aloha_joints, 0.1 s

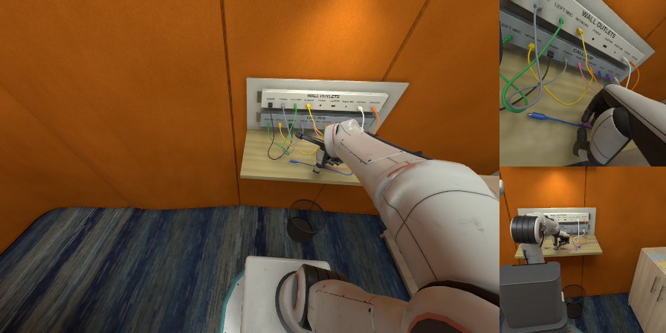R joints 10 -18 133 -31 34 29, 510 -96 899, 6 3 -100, 86 -52 3, 4, tips 24 49 155, 25 86 157, 9 62 105, -14 57 94, -31 56 85. Torso joints 353. Base. Camera 19 161 1418, 67 4 -74, 7 -100 0
[0.174, -0.317, 2.325, -0.536, 0.590, 0.513, 0.03, 0.024, 0.049, 0.155, 0.025, 0.086, 0.157, 0.009, 0.062, 0.105, -0.014, 0.057, 0.094, -0.031, 0.056, 0.085, 0.353, 0.000, 0.000, 0.000]

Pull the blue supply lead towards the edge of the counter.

[0.166, -0.271, 2.310, -0.472, 0.543, 0.435, 0.02, 0.024, 0.049, 0.155, 0.025, 0.084, 0.157, 0.009, 0.062, 0.105, -0.014, 0.058, 0.093, -0.030, 0.056, 0.085, 0.353, 0.000, 0.000, 0.000]
